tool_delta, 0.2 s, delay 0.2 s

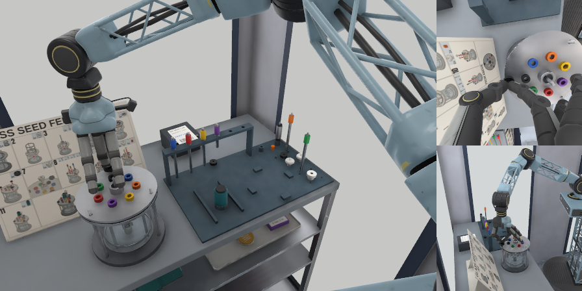R -299 475 615, 0 100 0, 32 0 -95, 0, tips 0 -14 176, 30 120 160, 0 6 178, -30 116 164. Camera 690, -1 58 82, 100 1 0

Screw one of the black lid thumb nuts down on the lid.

R500500508500500547500t500503499i500501500m500498499r500505496
